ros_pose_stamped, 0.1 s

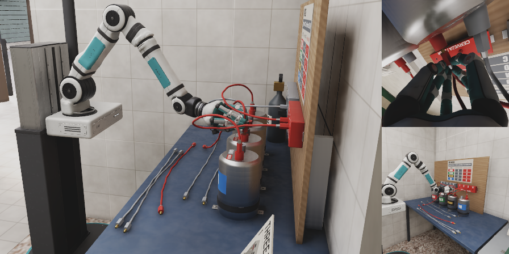R 761 -132 267, 92 -36 -15, 19 8 98, 10, tips 0 -9 150, 25 -4 146, 15 16 147, 1 9 150, 0 0 147. Base. Camera 867 -1380 635, -21 93 -29, 97 23 0
pose: {position: {x: 0.7610, y: -0.1320, z: 0.2665}, orientation: {x: 0.594, y: 0.472, z: 0.328, w: 0.563}}
gripper: {position: 0.0104}
thumb: {thumb_x: 0.0000, thumb_y: -0.0092, thumb_z: 0.1496}
index: {index_x: 0.0247, index_y: -0.0043, index_z: 0.1455}
middle: {middle_x: 0.0149, middle_y: 0.0159, middle_z: 0.1472}
ring: {ring_x: 0.0006, ring_y: 0.0086, ring_z: 0.1502}
little: {little_x: 0.0000, little_y: 0.0003, little_z: 0.1472}
base: {forward: 0.0000, left: 0.0000, turn_left: 0.000}

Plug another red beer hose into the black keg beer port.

pose: {position: {x: 0.7606, y: -0.1320, z: 0.2628}, orientation: {x: 0.595, y: 0.474, z: 0.326, w: 0.561}}
gripper: {position: 0.0324}
thumb: {thumb_x: 0.0000, thumb_y: 0.0218, thumb_z: 0.1278}
index: {index_x: -0.0062, index_y: 0.0019, index_z: 0.1261}
middle: {middle_x: -0.0082, middle_y: -0.0110, middle_z: 0.1231}
ring: {ring_x: 0.0208, ring_y: -0.0294, ring_z: 0.1185}
little: {little_x: 0.0344, little_y: 0.0113, little_z: 0.1176}
base: {forward: 0.0002, left: 0.0000, turn_left: 0.000}
